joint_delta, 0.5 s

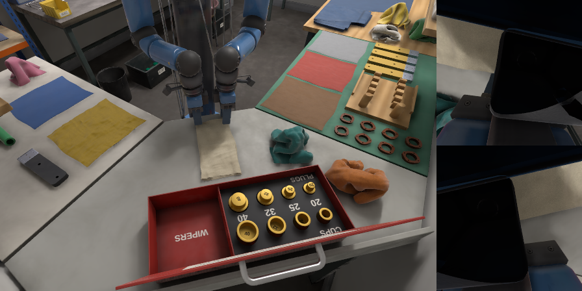R joints -19 -13 116 -1 -98 -60, 355 -125 21, 9 2 -100, 98 -20 8, 2. L joints -40 1 102 0 -99 -61, 373 -25 23, 7 -5 -100, -98 18 -8, 36. Torso joints 687. Base. Camera 969 -246 625, -61 19 -77, 33 95 -2

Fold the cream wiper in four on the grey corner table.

R501501494502502499498 L501509476504500495500 B500500500
